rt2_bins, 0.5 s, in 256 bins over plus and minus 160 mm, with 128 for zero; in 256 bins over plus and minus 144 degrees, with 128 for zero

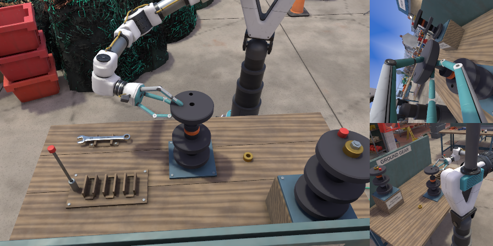R 579 -218 293, 5 99 -16, -5 -16 -99, 14, tips 0 -28 198, 3 4 199, -3 5 199. Base. Camera 1242 7 971, -65 -20 -73, -28 96 -1

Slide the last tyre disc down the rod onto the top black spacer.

0 128 128 92 128 128 128 193 128 128 128 128 128 128 128 128 128 128 128 128
